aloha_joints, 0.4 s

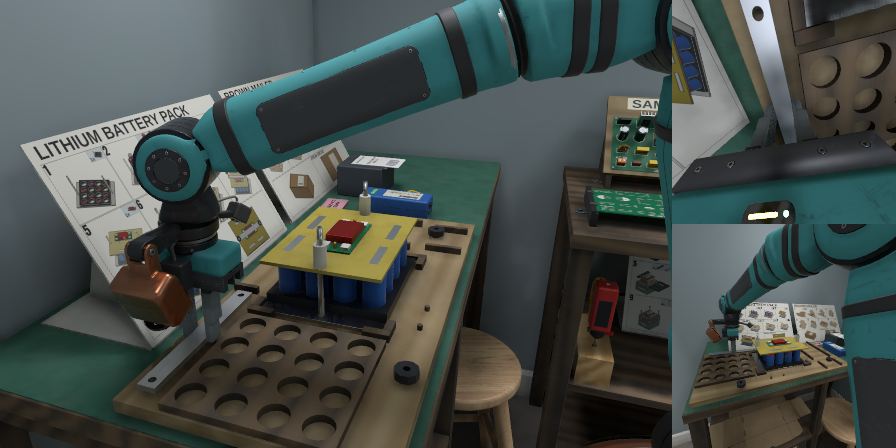R joints -23 12 99 0 69 -73, 705 273 836, 0 0 -100, -99 -11 0, 23. Camera 289 711 1217, 42 -83 -38, -90 -45 -1
[-0.401, 0.206, 1.722, 0.000, 1.207, -1.282, 0.21]

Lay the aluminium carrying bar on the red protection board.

[-0.388, 0.163, 1.646, 0.000, 1.326, -1.294, 0.12]
